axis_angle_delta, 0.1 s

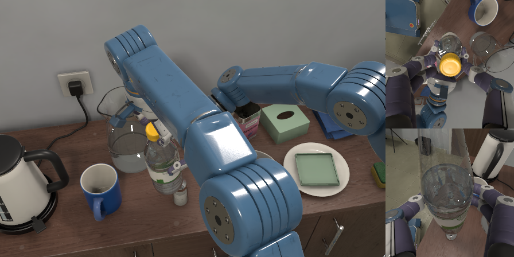R 657 61 263, 10 85 -52, 99 -7 7, 66, tips 0 -44 145, 12 39 146, -12 39 146. L 645 85 391, 7 -15 -99, 99 15 5, 43, tips 0 30 145, 12 -30 146, -12 -30 146. Camera 150 376 1074, 50 -40 -77, -62 -78 0

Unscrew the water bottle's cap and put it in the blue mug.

right position: -0.1 0.0 0.2; rotation: 0.10 -0.52 -0.85 0.1; gripper: 5.1; thumb: 0.0 1.8 -0.2; index: 0.0 -1.4 -0.2; middle: 0.0 -1.3 -0.2
left position: 0.0 -0.1 -0.1; rotation: -0.10 -0.99 -0.05 0.1; gripper: 5.0; thumb: 0.0 0.4 0.1; index: 0.0 -0.3 0.1; middle: 0.0 -0.3 0.1
